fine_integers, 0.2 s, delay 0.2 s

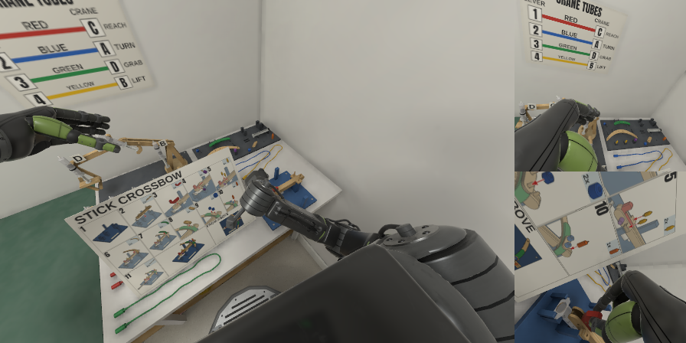R 404 -200 119, 8 -57 -82, 99 16 -1, 0, tips 16 36 124, 17 55 126, 6 45 63, -10 43 56, -22 42 51. L 488 132 409, 19 -76 -62, -97 -25 1, 96, tips 15 12 123, 21 -106 124, 4 -106 125, -13 -107 122, -28 -104 102. Base. Head -24 49. Camera 94 -31 624, 60 -27 -75, -41 -91 0
40380,-20046,11927,17023,20070,-5506,0,1557,3583,12413,1694,5477,12552,640,4483,6277,-995,4287,5584,-2175,4180,5054,48764,13194,40855,19248,-14772,9233,9600,1502,1198,12309,2108,-10570,12422,399,-10625,12528,-1251,-10689,12155,-2812,-10443,10218,0,0,0,-4210,8502

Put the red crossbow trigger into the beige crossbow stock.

40428,-20066,10688,17020,20066,-5494,0,1710,4553,12119,1819,4540,12221,639,4482,6263,-1028,4226,5610,-2119,4138,5083,48806,13200,40840,19256,-14774,9227,9600,1500,1197,12309,2112,-10567,12423,395,-10621,12529,-1257,-10687,12155,-2815,-10440,10221,4,-19,-1,-4208,8501
